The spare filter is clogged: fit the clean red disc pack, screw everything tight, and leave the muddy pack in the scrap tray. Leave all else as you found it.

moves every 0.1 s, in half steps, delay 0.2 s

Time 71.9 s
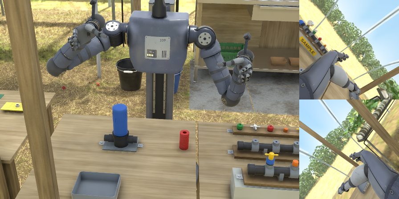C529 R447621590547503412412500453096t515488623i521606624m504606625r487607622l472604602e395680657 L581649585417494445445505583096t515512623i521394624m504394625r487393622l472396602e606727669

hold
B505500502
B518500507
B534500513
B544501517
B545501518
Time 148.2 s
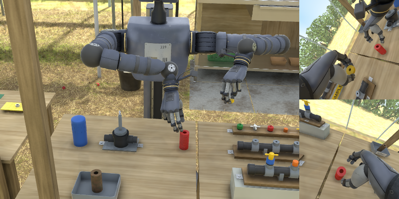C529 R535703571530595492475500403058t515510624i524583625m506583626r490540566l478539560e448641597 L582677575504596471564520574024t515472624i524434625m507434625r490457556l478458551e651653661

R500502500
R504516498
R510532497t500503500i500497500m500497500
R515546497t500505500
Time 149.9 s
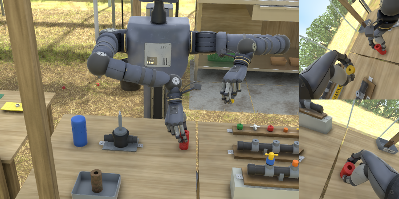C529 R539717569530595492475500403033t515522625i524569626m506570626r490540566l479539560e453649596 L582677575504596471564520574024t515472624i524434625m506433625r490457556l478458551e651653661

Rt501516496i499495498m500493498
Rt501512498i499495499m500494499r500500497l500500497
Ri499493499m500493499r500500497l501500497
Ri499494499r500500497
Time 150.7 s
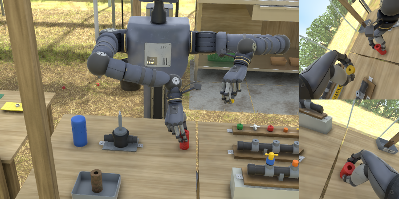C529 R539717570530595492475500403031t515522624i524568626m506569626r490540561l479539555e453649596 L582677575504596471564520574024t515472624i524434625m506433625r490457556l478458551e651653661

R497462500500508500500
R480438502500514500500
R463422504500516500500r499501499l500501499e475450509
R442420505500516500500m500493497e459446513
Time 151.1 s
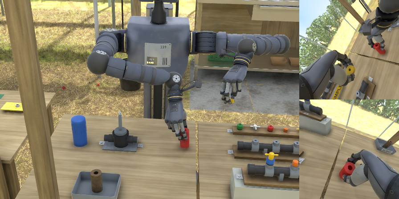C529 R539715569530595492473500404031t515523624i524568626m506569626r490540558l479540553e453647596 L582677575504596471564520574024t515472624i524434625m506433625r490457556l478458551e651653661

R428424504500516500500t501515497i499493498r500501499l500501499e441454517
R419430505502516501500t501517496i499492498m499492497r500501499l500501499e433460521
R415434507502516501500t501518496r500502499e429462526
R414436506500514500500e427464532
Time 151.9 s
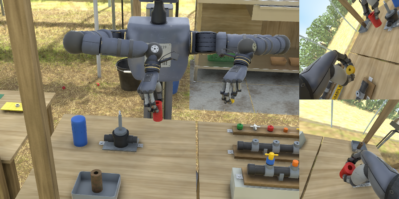C529 R509682572527595484450500413030t515523624i524568625m506569625r490543556l478542551e428630605 L582677575504596471564520574024t515472624i524434625m506433625r490457556l478458551e651653661

R403464507500518500500e432488551
R411482506500518500500
R422500505502516501500
R442508503502512501500
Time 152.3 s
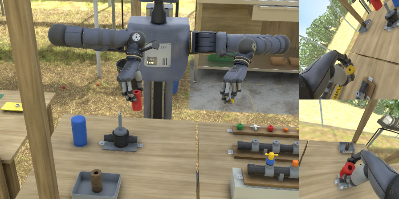C529 R488672573525595481440500420030t515523624i524568625m506569625r490543556l478542551e412626615 L582677575504596471564520574024t515472624i524434625m506433625r490457556l478458551e651653661

R460508502499508502500
R480504502499504502500
R494500501
hold
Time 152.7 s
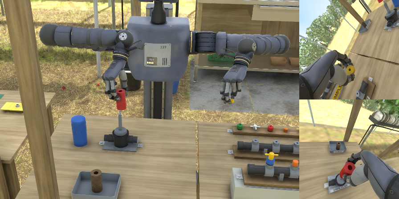C529 R475673574523595479433500426030t515523624i524568625m506569625r490543556l478542551e402629622 L582677575504596471564520574024t515472624i524434625m506433625r490457556l478458551e651653661

Rt500517496
R500502500 Lt501480494i498512496
R499512502
R497522500
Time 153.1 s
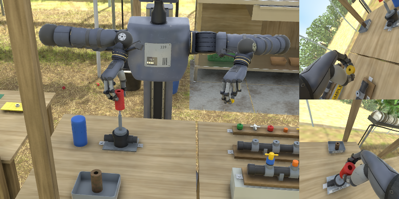C529 R474673574523595479433500426030t515523624i524568625m506569625r490543556l478542551e402629622 L582677575504596471564520574024t515472624i524434625m506433625r490457556l478458551e651653661

R497528500
R499532502
R502538501e502510494
R501544498
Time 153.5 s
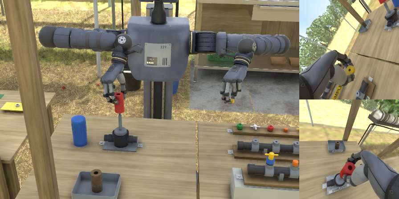C529 R474677574523595479433500426030t514523624i524568625m506569625r490543556l478542551e402632622 L582677575504596471564520574024t514472624i524434625m506434625r490457556l478458551e651653661

R503556500
R502566501
R500558500 Lt503479494
R500542500
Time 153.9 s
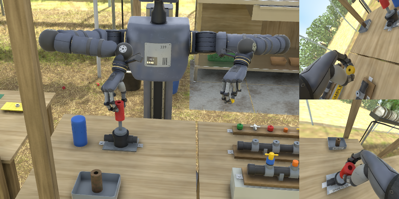C529 R474687574523595479433500426030t514523624i524568625m506569625r490543556l478542551e402636620 L582677575504596471564520574024t514472624i524434625m506434625r490457556l478458551e651653661

R500530500
R499520502t500513497i499494498m500494498e501502498
R499510502t500504499i500498499m500498499e500498500
R500504500t500499500i500501500m500501500
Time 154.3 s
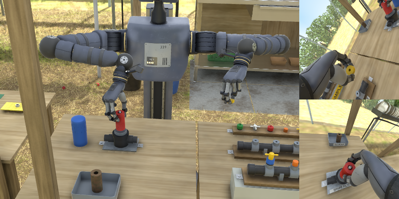C529 R474697574523595479433500426030t514523624i524568625m506569625r490543556l478542551e402641618 L582677575504596471564520574024t514472624i524434625m506434625r490457556l478458551e651653661

Rt500498500i500502500m500502500
Rt500497500i500503500m500503500
Rt500496500i500504500m500504500
Rt500494500i500508500m500506500r500498504l500498504
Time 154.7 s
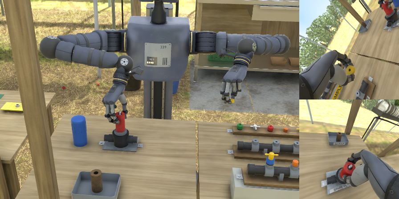C529 R474699574523595479433500426033t514522624i524569625m506570625r490543556l478542551e402641618 L582677575504596471564520574024t514472624i524434625m506434625r490457556l478458551e651653661

Rt500496500r500499504l500499503
Rr500498507l501498506
Rt501500500r500500504l501500503
Ri499500500r500500504l500500503
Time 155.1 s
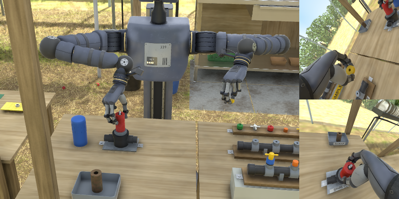C529 R474699574523595479433500426044t514517624i524575625m506576625r490542558l478541553e402641618 L582677575504596471564520574024t514472624i524434625m506434625r490457556l478458551e651653661

Rr500500502l500500502
Rr500500502
hold
Rr500499501l501500501
R499496502t500496500i500503500m500504500r500499501 L497500500t504479493
R496480505 L484500500502496501500
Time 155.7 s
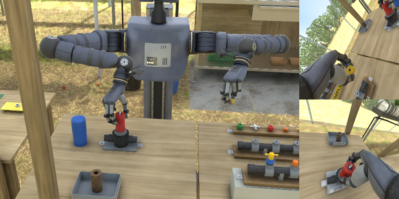C529 R474699574523595479433500426047t515516624i523578625m506577625r490541564l478540558e402641618 L582677575504596471564520574024t514472624i524434625m506434625r490457556l478458551e651653661

R491464508500498500500r500500501l500499501 L467500500502488501500
R487454510499488504500 L444498500502480504500
R487450510498476509500 L423498498503474505500
R487448510497462513500 L407500498505468504500
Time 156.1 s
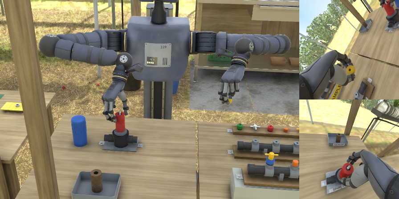C529 R473695575523595479433500426053t515513624i523581625m506581625r490540566l479539559e401639619 L579677575504596472561519577024t516472624i524434625m506434625r490457556l478458551e651651658

R483448509498452516500e460482555 L398500496506464505500
R477456507496448518500e452490564 L393498497505462507500
R468468505495446519500t500496500i500504500m500504500 L393498497505462507500t501480494e401438374
R456482504495444519500t500488500i500513500m500512500 L394498498505462507500e384438386
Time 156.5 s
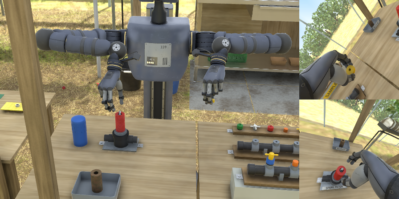C529 R470684577519597483455493411054t515512624i523581625m506581625r490540566l479539560e394635628 L560677574507597477541518589024t516472624i524434625m506434625r490457556l478458551e642642636

R447490499496444518500t500488500m500512500 L394500498507462508500e373448400
R441498497496444518500t500491500 L394500498507462508500e364460414
R440502496495444519500 L394500498505462507500e360468428
R441502497495446519500 L394500498505464507500e359478443
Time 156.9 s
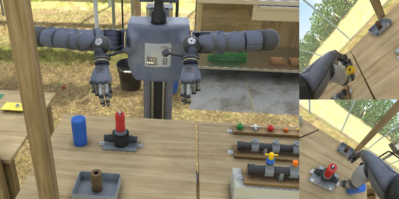C529 R461679578512598486496487401073t515503625i523591625m506591625r490540566l479539560e383639644 L537677574508598484513515598024t515472624i524434625m506434625r490457556l478458551e618629611

R441502497495446519500 L394500498505464507500e363484458
R441502497495444519500 L397500498505466507500e367486475
R441502497495444519500 L399500499505470507500e373476494
R441502497495444519500 L399502499503472505500e375480504
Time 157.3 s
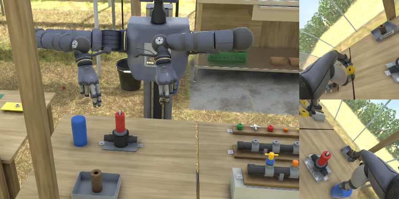C529 R448679577503599486538486408079t515499624i523594625m506594625r490540566l479539560e377646659 L514677574507599490485511598024t515472624i524434625m506434625r490457556l478458551e588624599

R441502497494444521500 L397504498503472505500e378508500
R441502497494444521500 L403508497505468507500e385530501
R441504497495444519500 L414514496504464508500e393530510
R441504497497444520500 L434520499505466507500
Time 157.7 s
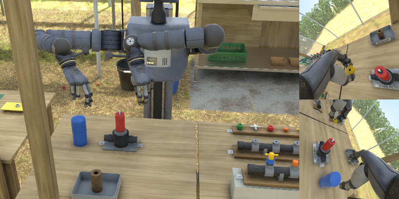C529 R435680576496598483573491432079t515499624i523594625m506594625r490540566l479539560e376649665 L492678574505600495463507593024t515472624i524434625m506434625r490457556l478458551e560622598

R443502498495446519500 L454524500503472505500
R453500499496454518500 L474524500502482504500
R461500498496462515500 L487520497500490503500
R473500499497472510500 L496512499
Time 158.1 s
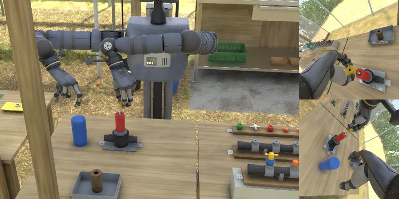C529 R421681575491597476594501467079t515499624i523594625m506594625r490540566l479539560e376649664 L476682574501600499441501581024t515472624i524434625m506434625r490457556l478458551e541628600

R483502499499482507500
R490500500 L500500500
R497500500 Lt500479493m501509497
R502500501500498500500
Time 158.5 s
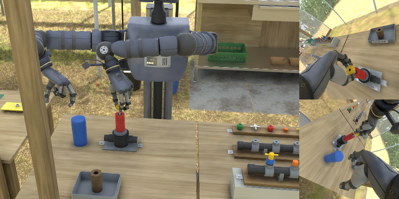C529 R415681575489595472599508487079t515499624i523594625m506594625r490540566l479539560e376649661 L474685574500600500437500578024t515472624i524434625m506434625r490457556l478458551e538631600

hold
R500498500500500500500
Lt503480493
hold
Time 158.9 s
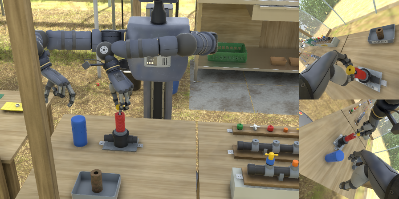C529 R414681575489595472599509490079t515499624i523594625m506594625r490540566l479539560e376649661 L474685574500600500437500578024t513472624i524434625m507433626r490457556l478458551e538631600

hold
L499502502
L496506502
L496510502
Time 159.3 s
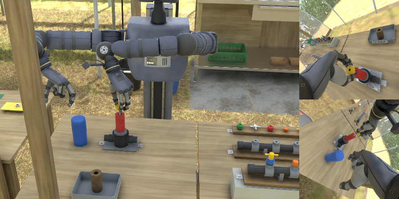C529 R414681575489595472599509490079t515499624i523594625m506594625r490540566l479539560e376649661 L474685574500600500437500578024t514472624i524434625m507433626r490457556l478458551e538631600

L500510500
L502510501t504480494
L502510501
L500512500
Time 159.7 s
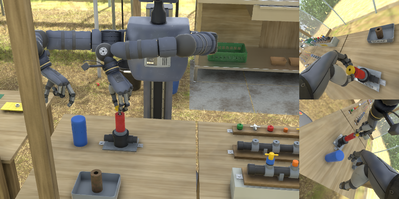C529 R414681575489595472599509490079t515499624i523594625m506594625r490540566l479539560e376649661 L473687574500600500437500578024t514472624i524434625m507433626r490457556l478458551e537632600

L500514500502500501500
R500502500 L500514500
L499512502
L497510500
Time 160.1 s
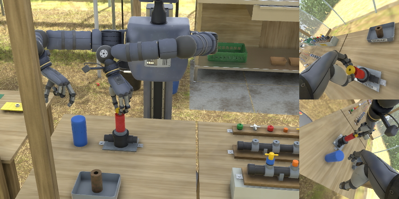C529 R414681575489595472599509490079t515499624i523594625m506594625r490540566l479539560e377649661 L474689574500600500437500578024t515472624i524434625m507434625r490457556l478458551e538633600

L499500502
hold
hold
L499500502
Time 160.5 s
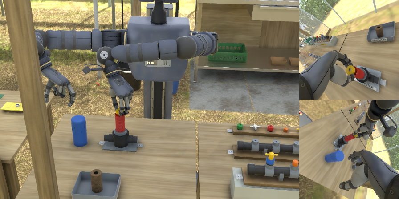C529 R415681575489595472599509490079t515499624i523594625m506594625r490540566l479539560e376649661 L474690574500600500437500578024t515472624i524434625m507434625r490457556l478458551e538634600

hold
hold
L497500500500504500500
L497500500500514500500
L497500500500538500500
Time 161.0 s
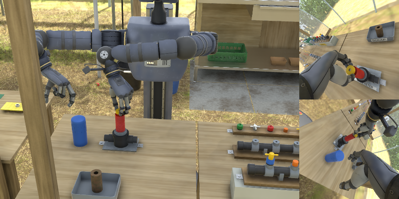C529 R414681575489595472599509490079t515499624i523594625m506594625r490540566l479539560e376649661 L474690574500600500437500578024t515472624i524434625m507434625r490457556l478458551e538634600

L497500500500562500500
L497500500502586501500e575512473
L497500500502604501500
L497502500502612501500
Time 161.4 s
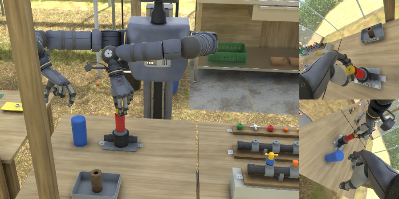C529 R414681575489595472599509490079t515499624i523594625m506594625r490540566l479539560e376649661 L474690574501600500460500591024t515473624i524434625m507434625r490457556l478458551e544633598

L497502500499612502500
L497500500499608502500e587524490
L497502500502602501500
L497502500502596501500
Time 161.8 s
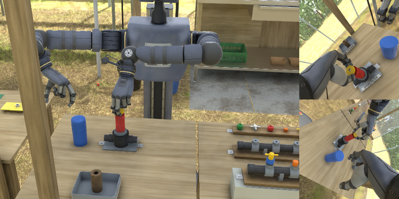C529 R415681575489595472599509490079t515499624i523594625m506594625r490540566l479539560e376649661 L474690574501600501527499596024t515473624i524435625m507434625r490457556l478458551e564638592

L496502502500590500500
L496502502500586500500
L497502500502586501500e498536496
L497502500502586501500
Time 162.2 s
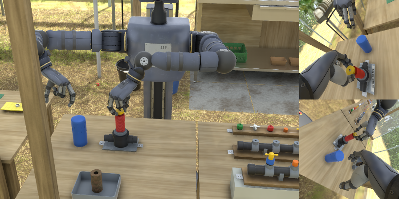C529 R415681575489595472599509490079t515499624i523594625m506594625r490540566l479539560e376649661 L474690574501600500589500545024t515473624i524435624m507434625r490457556l478458551e576645591

L496502502500590500500
L498502503501596498500
L498502503501602498500
Re500502500 L498502503501608498500t500477493i498510497m499507497e393482510
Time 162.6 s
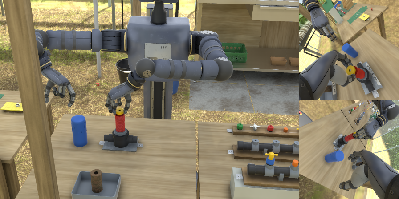C529 R415681575489595472599509490079t515499624i523594625m506594625r490540566l479539560e376649661 L474690573500600499598500482024t517474624i524435624m507435625r490457556l478458551e572653590

L498502503501606498500e386452522
L499502502501592498500
L499500502501568498500t499487497i499506499m500503499
L498500503501540498500t500499500i500501500m501500500
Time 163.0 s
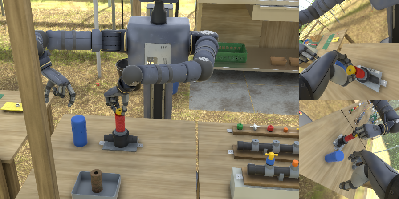C529 R415681575489595472599509490079t515499624i523594625m506594625r490540566l479539560e376649661 L474690574499600499558500419024t517474624i523435625m506436625r490457556l478458551e551651592

L498500503500518497500t500502500i500499500m501499500
L499500502500508497500t499503500i500498500m500497500
Lt499503500i500497500m500496500
L502500501t498503500i500495500m500494500r500501502l500501501
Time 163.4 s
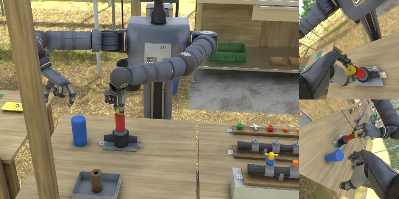C529 R414681575489595472599509490079t515499624i523594625m506594625r490540566l479539560e376649661 L474690574499600500528500404026t519475625i524433625m506435625r490457556l478458551e537650597

Lm500495500r500502504l500502504
Lt498501500r500503505l500501503
L502500501r500502506l501501505
L500500500500498500500m500499501r500500504
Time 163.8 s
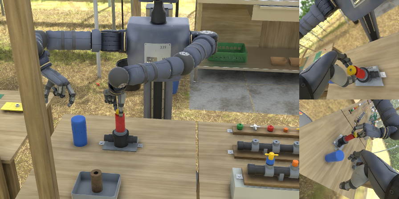C529 R414681575489595472599509490079t515499624i523594625m506594625r490540566l479539560e376649661 L473690574500600500527500404035t517479625i524429625m506429625r490458557l478459552e536650597

L500500500500490500500t499500500r500500504l500500503
L502500501500478500500l500500502e537498486
L503500500500456500500r500500502l500501502
L503500500500434500500r500500502l501501502e592500473
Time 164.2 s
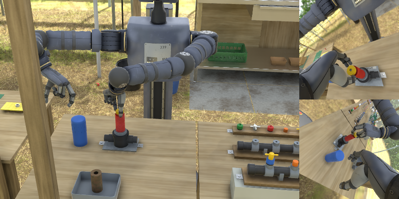C529 R414681575489595472599509490079t515499624i523594625m506594625r490540566l479539560e376649661 L473690574500600500530500405037t516479625i524428625m506427626r490459563l479460557e538650597

L503500500499412502500
L503498500499400502500e618484483
L502498501500398503500
L502498501500400503500e582452503
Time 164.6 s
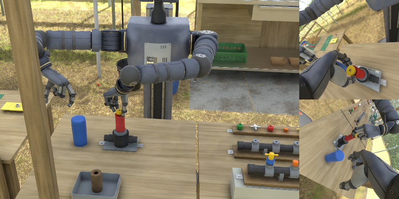C529 R414681575489595472599509490079t515499624i523594625m506594625r490540566l479539560e376649661 L474690574501600499570499428037t515479625i524428625m506427626r490460566l479461559e556649591

L499498502500406503500e557422515
L499498502500414503500
L500498500500420500500
L500498500500422500500e482398536
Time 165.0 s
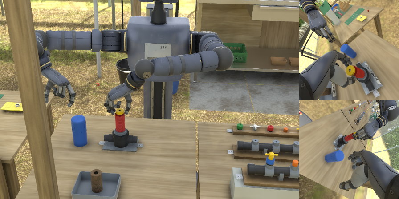C529 R415681575489595472599509490079t515499624i523594625m506594625r490540566l479539560e376649661 L474690574500600500600500494037t515479625i524428625m506427626r490460566l479461559e573639592

L500498500500424500500
L500498500502424501500
L500500500500420500500e453456527
L500500500499416502500
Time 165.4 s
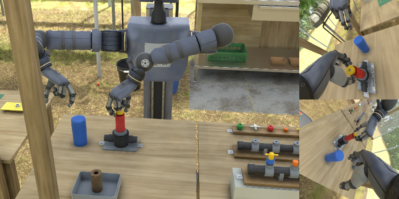C529 R414681575489595472599509490079t515499624i523594625m506594625r490540566l479539560e376649661 L474690574501600500587499550037t515479625i524428625m506427626r490460566l479461559e571618599

L500500500499408502500e440496509
L498498499500398500500e439534487
L497498500500392500500e434570474
L500500500500392500500e430588473
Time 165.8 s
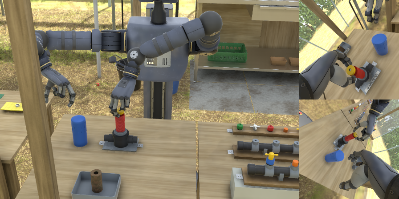C529 R414681575489595472599509490079t515499624i523594625m506594625r490540566l479539560e376649661 L474690573500600500541500591037t515479625i524428625m506427626r490460566l479461559e560611604

L502502501502402501500e433592478
L502502501502416501500t500499500m500502500e438570492
L503502502501438498500t500490500i500508501m500510500
L500502503501462498500t500487500i500511501m500513500
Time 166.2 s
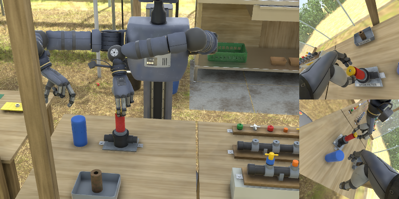C529 R414681575489595472599509490079t515499624i523594625m506594625r490540566l479539560e376649661 L474690573500600499474501597037t515479625i524428625m506427626r490460566l479461559e546627599

Lt500491500i500512500m500508499
L502500501500502500500t500498499i500503499m500503499
L502502501502526501500t501488497i499505498m500507497r500500499l500500499
L500502500503552500500t502479493i498509496m499511495r500500497l500500497e545506482
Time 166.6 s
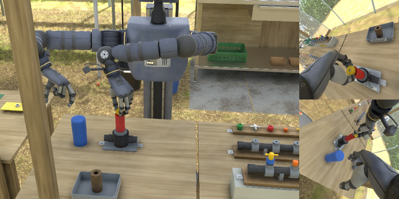C529 R414681575489595472599509490079t515499624i523594625m506594625r490540566l479539560e376649661 L474690573500600499438500579026t514475626i524435627m507434627r490460566l479461559e538632600

L500500500500578500500t502473491i498513496m499513494l501500497e567514474
L502502501500598500500r500500497e588524470
L500500500500608500500t502475492m500512495r500500497l501499497e599534471
L500500500500610500500
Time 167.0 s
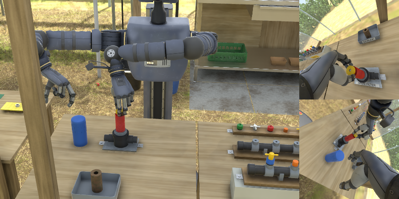C529 R414681575489595472599509490079t515499624i523594625m506594625r490540566l479539560e376649661 L474690574500600500470500595024t515474625i524435626m506435626r490460564l479461557e547633596

L500500500500608500500t501476492r500500497
L500500500500606500500r500500497l500500498
L500502500502602501500
L500500500502596501500t500476492r500499497l500500498e538536497
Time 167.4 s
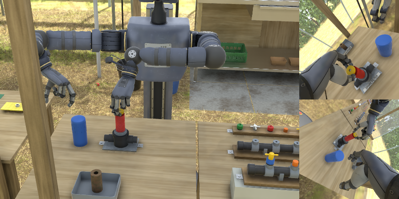C529 R415681575489595472599509490079t515499624i523594625m506594625r490540566l479539560e376649661 L474690574501600500549500587024t516474625i524435626m506435625r490460561l479460554e567640591

L502500501500590500500
L500502500500588500500
L500500500500590500500r499499499l500499499
L502500501500592500500
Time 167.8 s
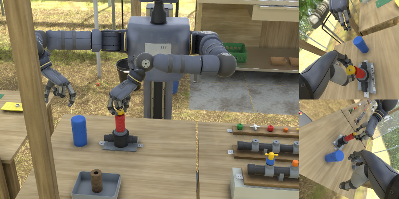C529 R415681575489595472599509490079t515499624i523594625m506594625r490540566l479539560e376649661 L474690574500600500594500534024t516473624i524435626m506435625r491459558l479460552e576649591

L500502500500596500500
L500502500500602500500r500499499l500499499e419506503
Re500504500 L502502501500608500500e401470509
L502502501498606499500e393448520
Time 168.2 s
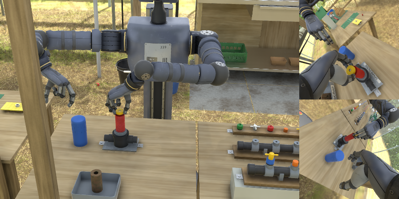C529 R414681575489595472599509490079t515499624i523594625m506594625r490540566l479539560e376649661 L474690574500600501594500467024t516473624i524435626m506435625r490458557l479459551e568657590

L500500500497592500500
L500500500499572502500t499485496i499508498m500507498
L503500500500542500500t500497500i500501500m500501500
L500500500498518499500t500501500i500499500m500499500
